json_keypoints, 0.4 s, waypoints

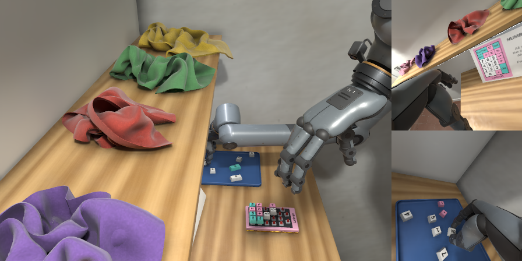R 467 -619 36, 0 0 -100, 22 -97 0, 4, tips 17 31 124, 25 59 125, 6 44 73, -13 40 65. L 500 0 393, 0 0 -100, -100 0 0, 96, tips 17 13 122, 29 -106 123, 6 -107 125, -18 -107 121. Camera 825 399 715, -27 -84 -47, -95 32 -3
{"right": {"points": [467.8, -618.8, 156.1, 464.8, -607.7, 36.1, 470.1, -630.8, 36.2], "thumb": [16.5, 31.1, 123.7], "index": [24.6, 58.9, 125.1], "middle": [5.6, 43.7, 72.7], "ring": [-13.1, 40.1, 64.5]}, "left": {"points": [500.1, -0.2, 512.8, 442.0, -0.2, 392.9, 558.0, -0.1, 392.8], "thumb": [16.8, 12.6, 122.0], "index": [29.1, -106.0, 123.5], "middle": [5.6, -106.9, 124.6], "ring": [-18.0, -107.0, 121.0]}}

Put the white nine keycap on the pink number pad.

{"right": {"points": [462.7, -597.5, 168.7, 456.4, -589.4, 48.7, 468.3, -607.0, 48.7], "thumb": [17.0, 32.5, 123.4], "index": [24.6, 56.9, 124.4], "middle": [5.6, 43.7, 72.6], "ring": [-13.1, 40.1, 64.4]}, "left": {"points": [499.8, -0.1, 512.9, 441.8, -0.2, 392.9, 557.8, 0.0, 392.9]}}
